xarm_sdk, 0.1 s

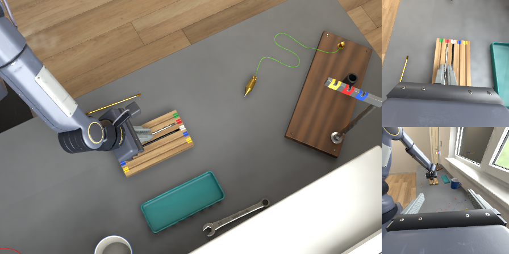R 413 -93 1111, 27 93 -25, 96 -25 14, 110. L 418 503 836, -2 62 -79, 100 3 0, 5. Camera 755 380 1908, -27 20 -94, 43 90 7
right.set_servo_cartesian([413.0, -93.0, 1110.7, 151.5, -73.4, 103.1])
right.set_gripper_position(850)
left.set_servo_cartesian([418.2, 503.2, 835.6, -179.9, -38.0, 91.4])
left.set_gripper_position(42)

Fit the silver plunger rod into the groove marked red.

left.set_servo_cartesian([418.3, 502.9, 840.8, -179.9, -38.0, 91.4])
left.set_gripper_position(60)
